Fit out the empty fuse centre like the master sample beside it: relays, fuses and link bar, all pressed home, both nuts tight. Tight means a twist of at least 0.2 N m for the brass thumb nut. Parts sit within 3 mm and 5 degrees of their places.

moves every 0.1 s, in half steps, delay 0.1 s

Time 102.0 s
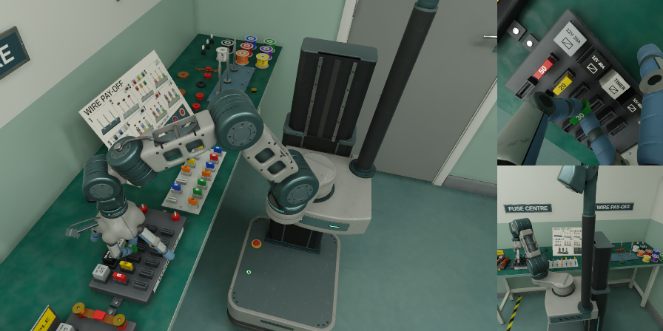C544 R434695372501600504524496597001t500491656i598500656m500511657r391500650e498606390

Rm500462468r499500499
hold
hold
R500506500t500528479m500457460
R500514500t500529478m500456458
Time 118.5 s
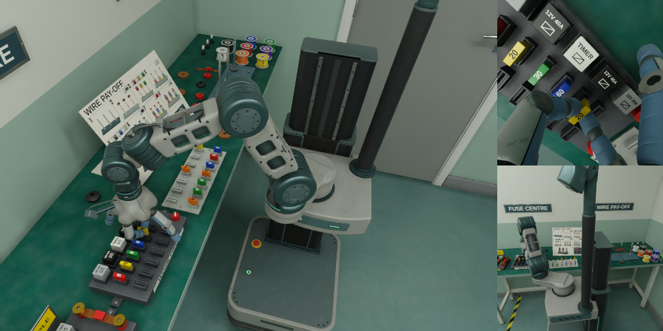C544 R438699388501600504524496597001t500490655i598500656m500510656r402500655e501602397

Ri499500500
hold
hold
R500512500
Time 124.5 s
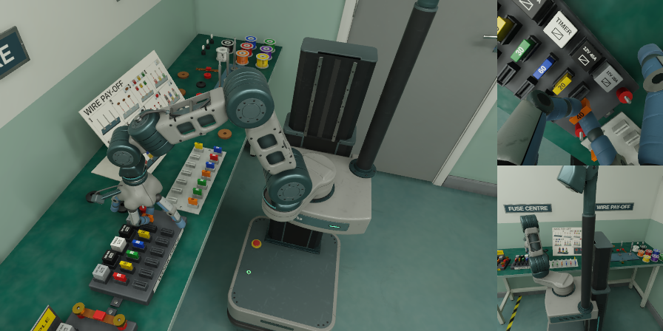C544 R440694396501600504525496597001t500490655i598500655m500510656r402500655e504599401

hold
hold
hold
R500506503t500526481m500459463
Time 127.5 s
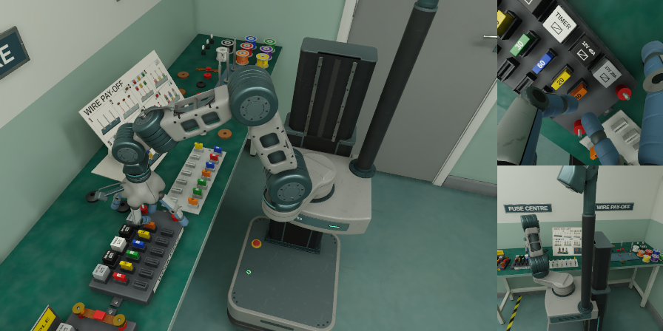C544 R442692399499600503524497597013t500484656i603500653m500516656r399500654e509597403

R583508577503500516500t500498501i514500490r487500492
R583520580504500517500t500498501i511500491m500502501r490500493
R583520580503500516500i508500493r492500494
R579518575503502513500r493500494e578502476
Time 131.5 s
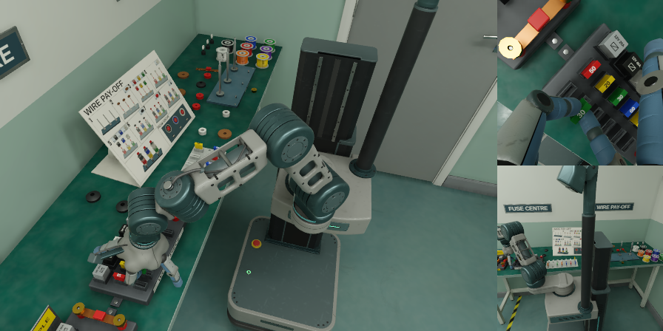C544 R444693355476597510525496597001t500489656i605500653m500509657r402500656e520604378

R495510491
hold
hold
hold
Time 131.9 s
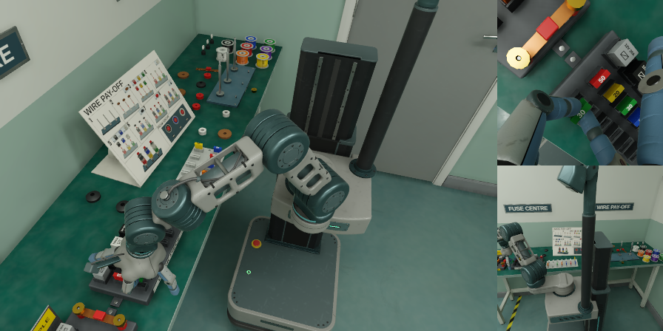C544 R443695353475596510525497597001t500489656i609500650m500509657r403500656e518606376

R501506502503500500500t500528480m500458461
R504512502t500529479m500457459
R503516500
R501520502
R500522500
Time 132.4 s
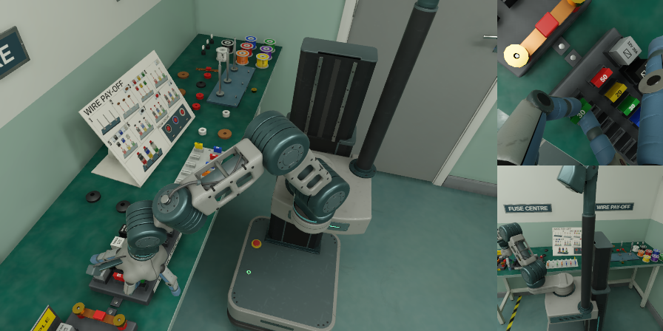C544 R443697353475596511525495597001t500489656i609500650m500509657r403500656e518606375

R500522500
R500514500
hold
hold
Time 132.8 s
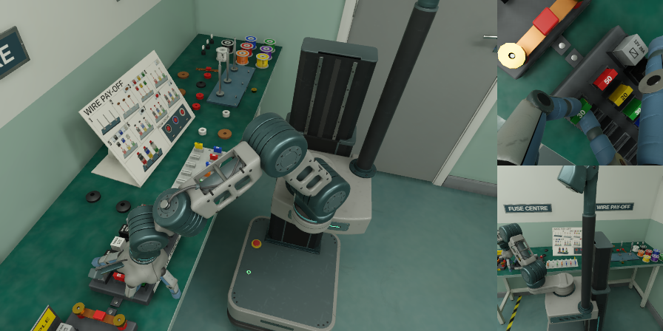C544 R443701353475596511525496597001t500489655i609500650m500509657r403500656e517607375

hold
R501512502
R501520502
R500524500
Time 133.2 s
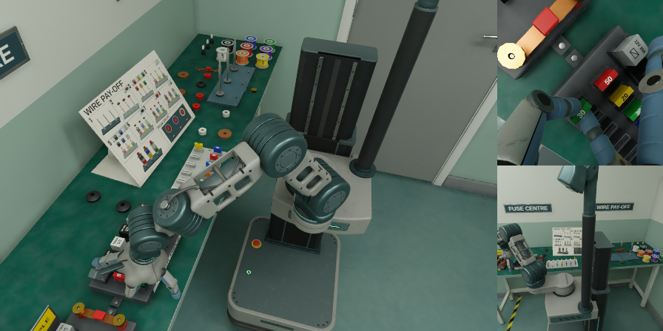C544 R443701353475596511525496597001t500489655i609500650m500509656r403500656e517607375

R500526500
R500524500
hold
hold
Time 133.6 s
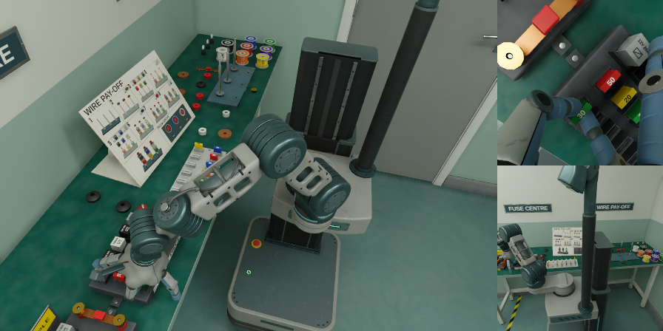C544 R443702353474596511525496597000t500490655i609500650m500509656r403500656e517608374

R501508502t500516491m500475483
R501500502t500499500m500500501
R501498502t500498500m500502500
R501490502t500500499m500500499
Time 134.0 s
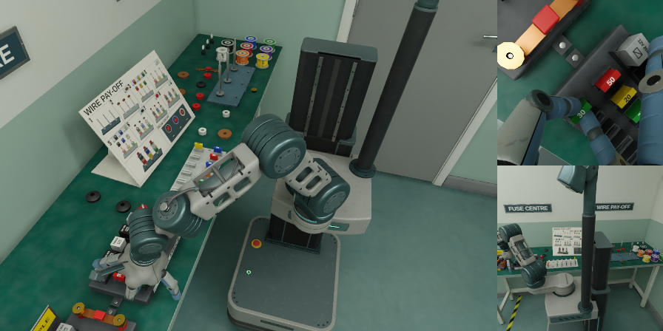C544 R443702353475596511525496597004t500488656i609500650m500511657r403500656e517608374

R502458506t500499499m500502499
R505424516t500498499m500503499
R523430554t500495500i507500495m500507500r488500493
R540460591t500496502i511500492r485500492
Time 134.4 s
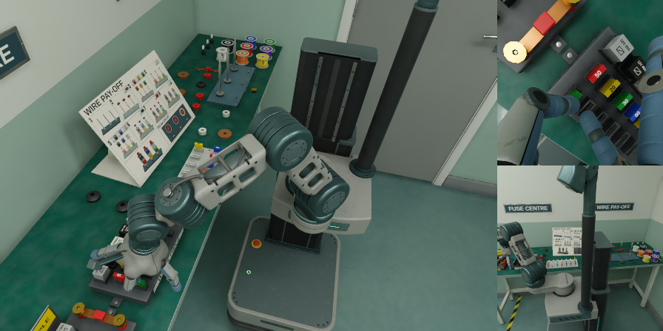C544 R444692356475596511525496597009t500485655i609500650m500513656r403500656e520605377

R550490613497500500500t500497502m500505501r481500488
R553506619i509500492r485500490
R554516621r489500492
R554516621500500500500i504500496r492500494
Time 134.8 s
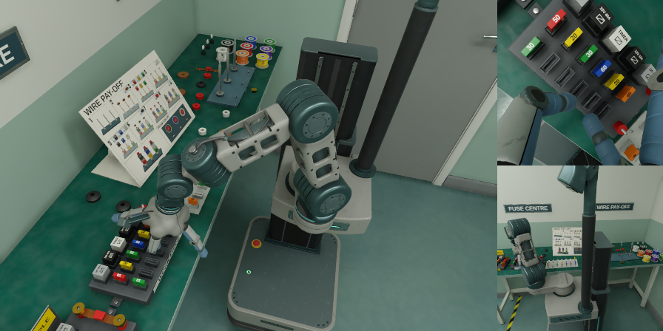C544 R454690379475596509525497597018t500481657i620500641m500518657r383500644e532597388

R554516621497500500500r495500496
R553516619i502500498
R552516615i501500499
R548516608499500498500
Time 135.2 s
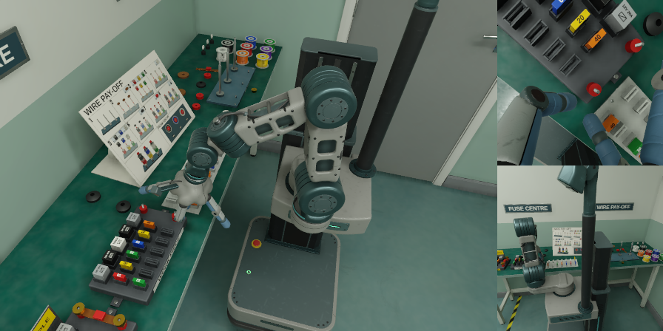C544 R466694404474596507524499597019t500481657i624500639m500519657r377500639e543594396

R540512591t500499500
R530510569
R517506537500502500500
hold
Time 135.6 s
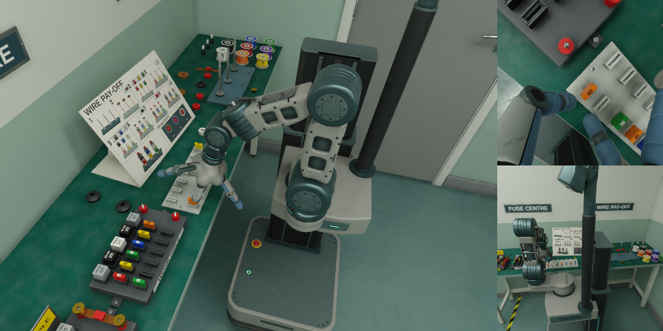C544 R474696421474596506524500597019t500480657i624500638m500519657r376500639e547593397

R501500502m500501500
hold
hold
R477522506
R456544510
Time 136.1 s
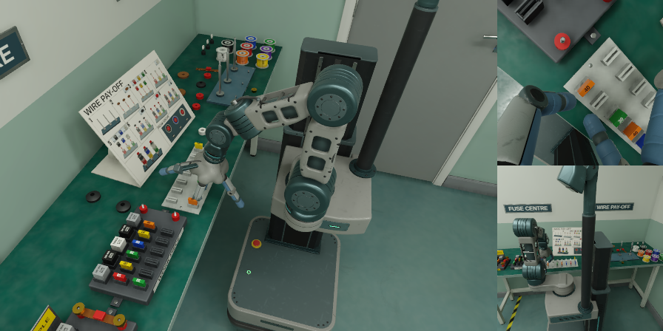C544 R474696422474596506525500597020t500480657i624500638m500520657r376500639e547593397

R459552510
R481544505t500505500m500496500
R498528501
R500514500t500505500m500496500
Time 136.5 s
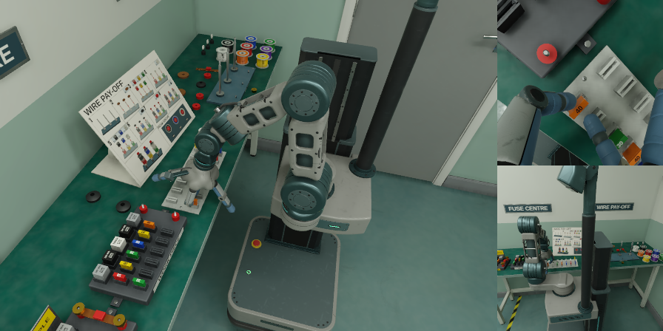C544 R467705424475597506525500597019t500481657i624500638m500519657r376500638e534594402

Rt500505500m500495500
R500498500t500505500
R500498500t500505500m500495500
R499494498t500501499m500499499
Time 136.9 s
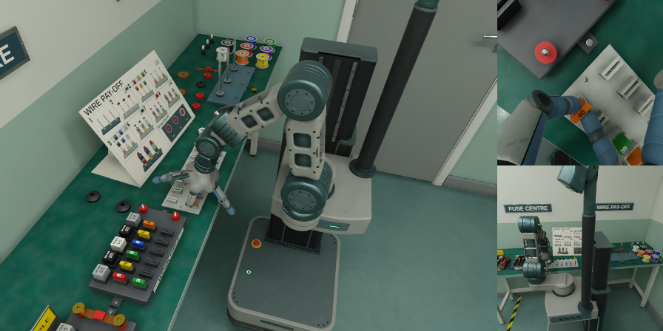C544 R467707424474596506525500597008t500488658i624500638m500514658r376500638e533594402

R497464497t500510494i497500503m500483490r501500501
R496430488t500519487i494500505m500469478r504500504
R487422459t500526482i493500506m500462469r507500506
R474436426502500499500t500524483i493500505m500463471r507500506
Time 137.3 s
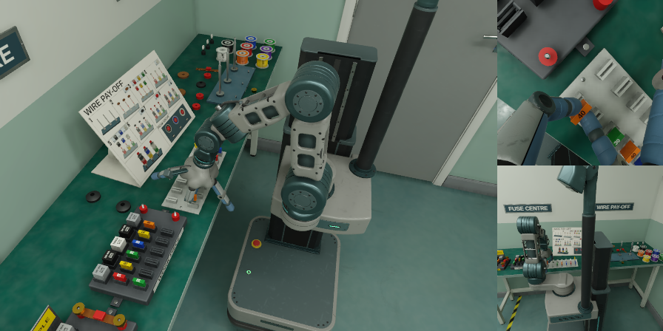C544 R467700423474596506525500597003t500490656i622500640m500512656r377500639e538594400

R462464399i493500505m500464471r507500506
R460488386503500500500i493500505r507500505
R459500382503500500500i493500505r506500505
R457502380i493500505r505500504
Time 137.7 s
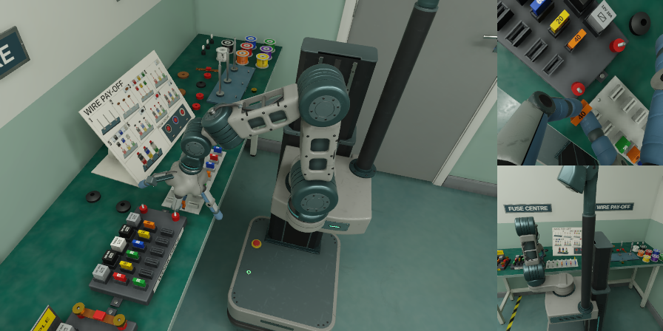C544 R460691404475596508525499597001t500491656i613500647m500511656r386500646e540594397

R456500382502500499500i493500504r506500504e455522457
R458502385i493500504r502500502
R462502386501500502500i494500503
R464504398i494500503r501500500
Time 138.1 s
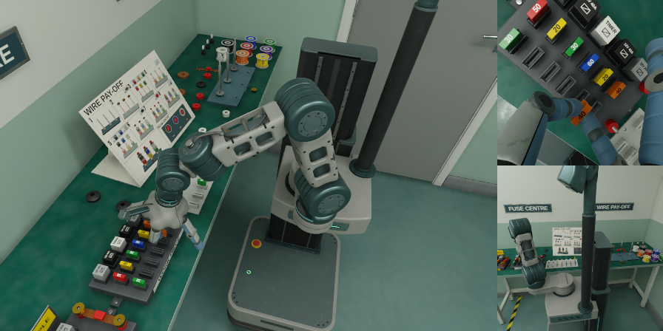C544 R451691379476597510526497597001t500491656i605500652m500511656r392500651e530598389

R471512423501498502500i494500503r499500500
R480520447
R489518473500500500500r503500502
R495510491r501500500
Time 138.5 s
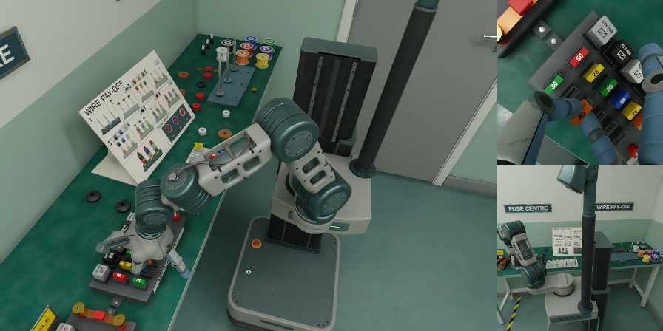C544 R445694362475596511525495597001t500491656i598500655m500511656r391500650e522603380

R500504500
Rr501500500
R501500502m500464470r505500503
Rr507500504
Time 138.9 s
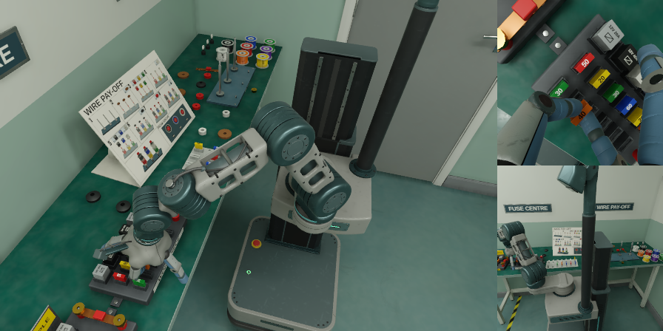C544 R445695361475596511525496597001t500491656i598500656m500511656r393500651e521604379

hold
R500504500t500527480m500459463
R500510500497498500500t500528479m500458461r502500501
R500514500
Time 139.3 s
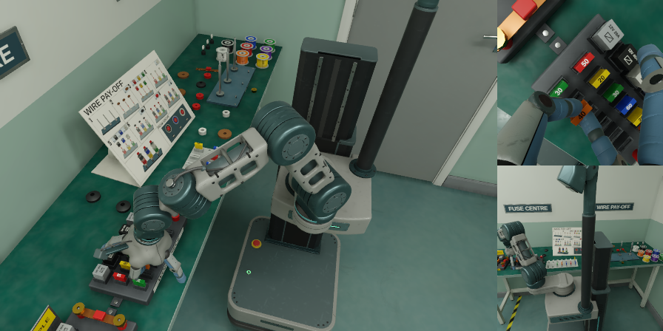C544 R445695361475596511525496597001t500491656i598500656m500511656r399500655e521604379

R500518500
R502522499r501500500
R500524500
R500518500
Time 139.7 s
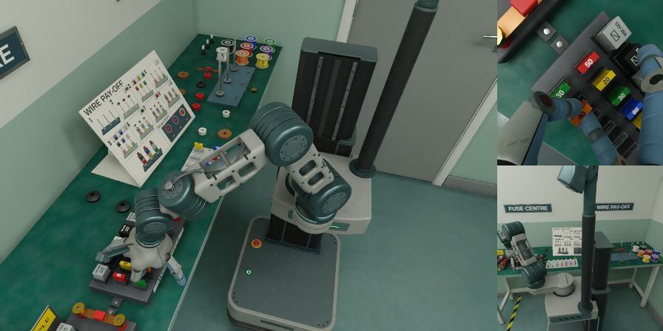C544 R445699361475597509524497597001t500491656i598500656m500511656r400500655e520604379

R501512502m500458461r502500501
hold
hold
R500514500
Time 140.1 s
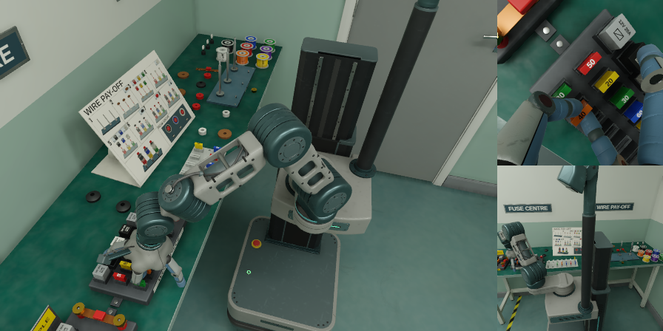C544 R445701361475596509525497597001t500491655i598500656m500511656r402500656e519605379

R500520500
R501524502
R503528500
Rt500528478m500458462
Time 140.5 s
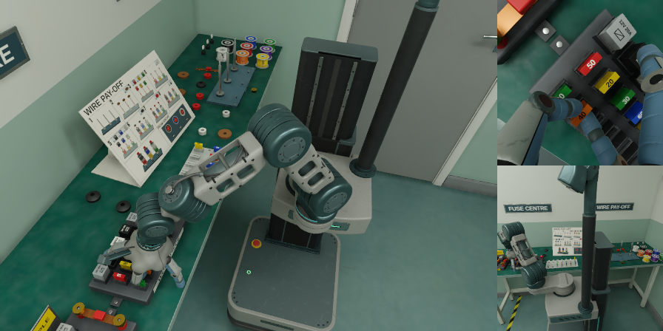C544 R444702361474596509525498597001t500491655i598500656m500511656r403500656e519605379

R501520502
hold
hold
R500508500t500515491m500476484
R501500502t500501500m500501500
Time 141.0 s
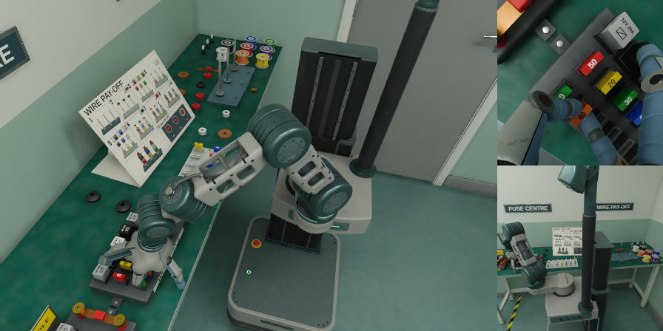C544 R445702361474596509525498597000t500491655i598500656m500511656r403500656e519605379

R500498500t500498500m500502500
R500498500t500497500m500504500
hold
R501494502t500500499m500499499
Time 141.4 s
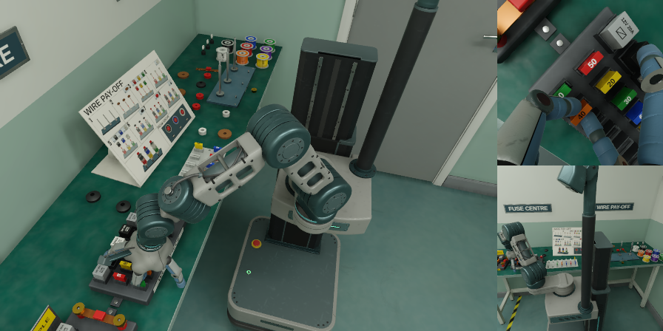C544 R445702361475597509525497597006t500489655i598500656m500514656r403500656e519605379

R503464507t500498500m500501500
R508436519t500498500
R520442556t500499499
R534472590t500497501i513500493m500502501r487500493
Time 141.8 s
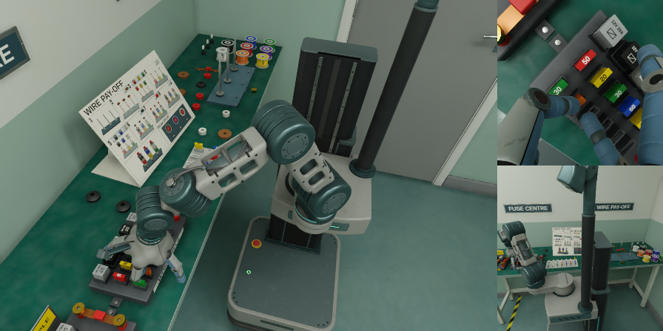C544 R445695363475596509524497597010t500486655i598500656m500515656r403500656e522603381

R542494610500500500500t500496502i517500490m500503501r485500491
R545502613t500496502i521500486m500503501r485500491
R545506616500500500500m500503501r486500490
R545506616i511500492r488500491
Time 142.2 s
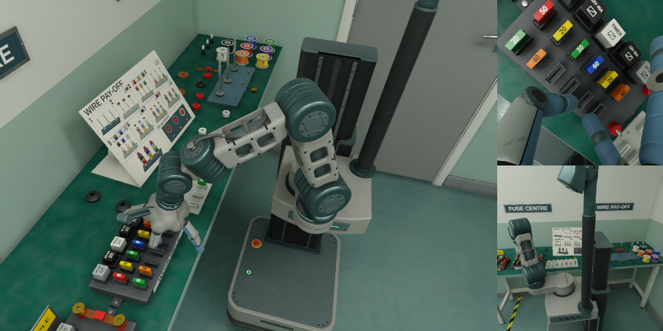C544 R453692383475596509524498597016t500482657i612500647m500517657r390500649e533597391

R543506614499502498500i506500495r490500492
R543506614t500499500
R543506614500500500500i502500498r497500497
R545506616500500500500
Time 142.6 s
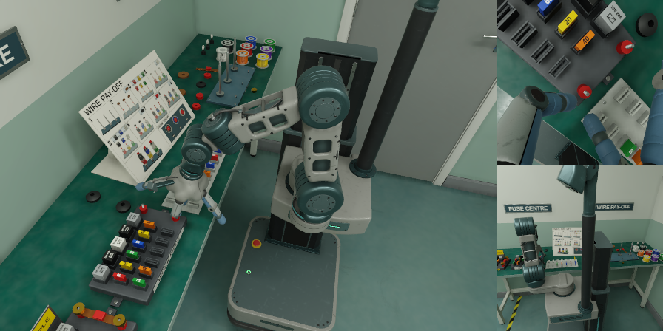C544 R463693408475596508524499597019t500481657i623500639m500519657r377500639e541594397

R543506614
R543506614
R543506614499500498500
R545506613
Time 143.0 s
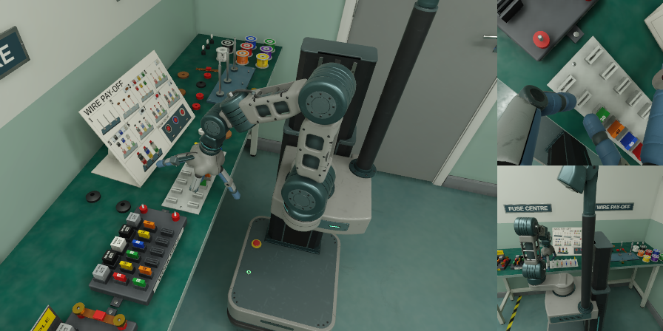C544 R472694432474596507524499597020t500480657i624500638m500519657r376500638e543593399

R541506608
R539506599500502500500
R532506585
R524504565e484504534
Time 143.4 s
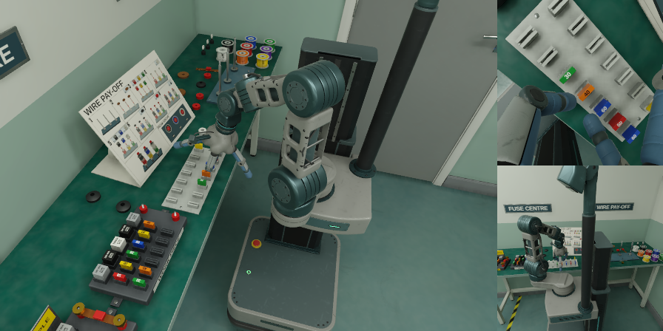C544 R481696454474596506524500597020t500480657i624500638m500519657r376500638e536593404

R513502536e494502521
hold
hold
hold
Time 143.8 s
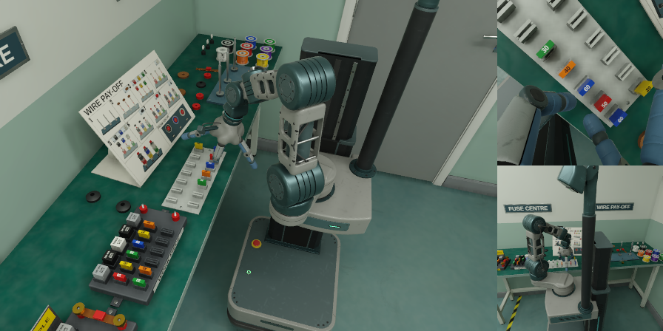C544 R484696463474596506525500597020t500480657i624500638m500519657r376500638e533594408

hold
hold
hold
R499500498
hold
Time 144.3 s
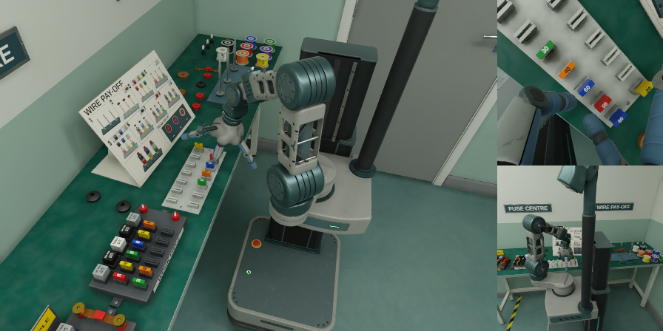C544 R484696463474596507525500597020t500480657i624500638m500519657r376500638e533594408

hold
hold
R478522505
R456544510
R462552510
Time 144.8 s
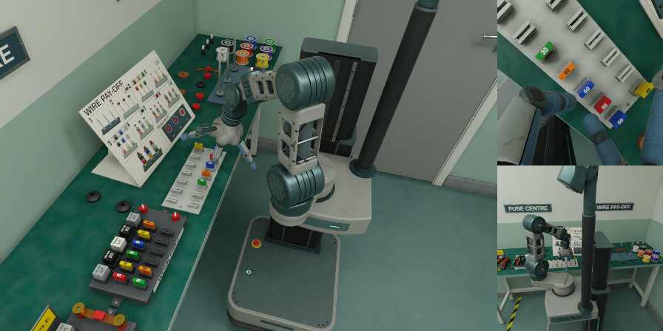C544 R483698463474596507525500597020t500480657i624500638m500519657r376500638e532594410

R483544504t500504500m500495500
R497528500
R498514501t500504500m500495500
Rt500504500m500495500
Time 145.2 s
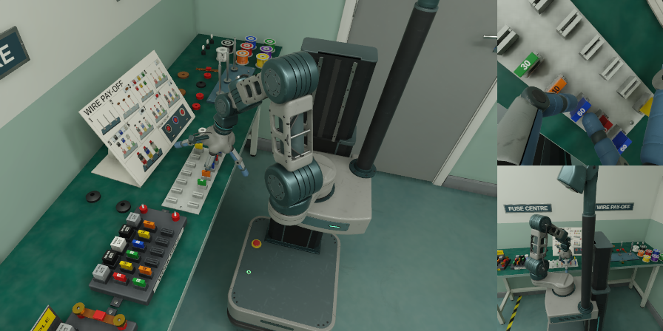C544 R477707464474596507525500597014t500483657i624500638m500516657r376500638e526596417

Rt500504500m500495500
Rt500504500m500495500
R500494497t500501500m500498499
R499460496t500510494i498500502m500483490r503500503
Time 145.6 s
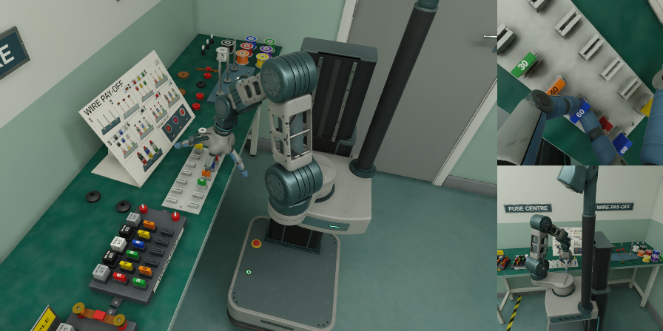C544 R477707464474596507525500597007t500487658i624500638m500512658r376500638e526596418

R497424487t500519487i495500504m500469477r505500504
R485420453t500526481i493500506m500462468r507500506
R472438415t500524483i493500506m500463469r507500505
R462468386t500523484i493500505r507500505
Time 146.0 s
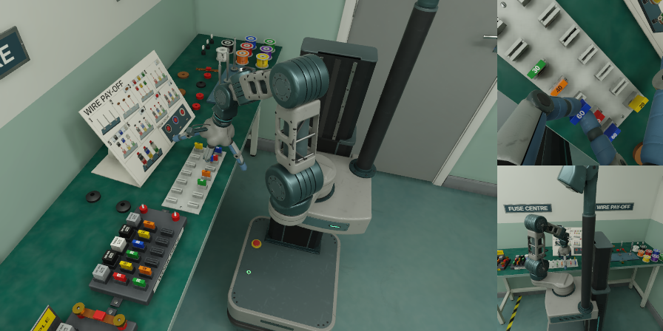C544 R476695460474596507525500597002t500489655i620500642m500510656r381500642e532594409

R462488376502500499500i493500505r507500505
R459500373i493500505r507500505
R459500373i493500505r507500505
R459500373501498502500i493500505r507500504
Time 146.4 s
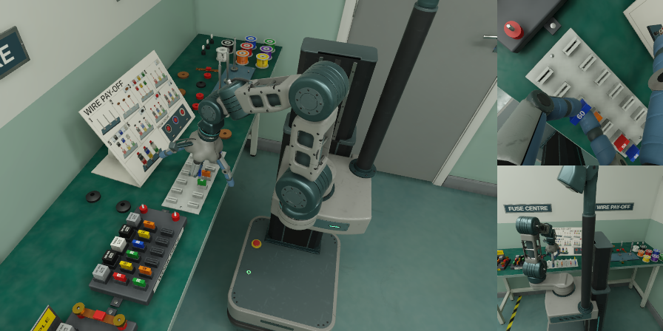C544 R468691435475596508525499597001t500490655i612500648m500510656r389500648e540593400

R459500373i494500504r507500504
R459500373i497500502r508500504
R459500373500500500500
R461500375i501500499r505500503
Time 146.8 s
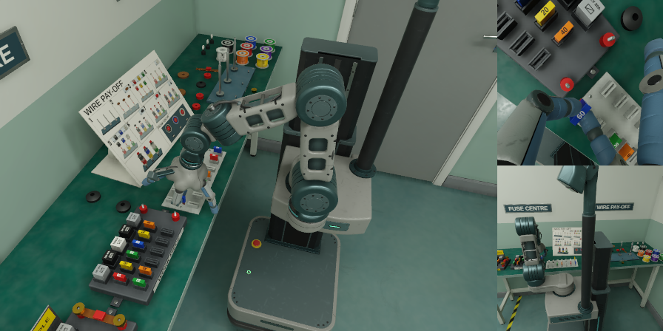C544 R460691409475596509525498597001t500490655i605500653m500510656r397500653e539594397

R461500375
R462500379500500500500
R464504388501500502500i497500501m500463469r502500501
R472514412
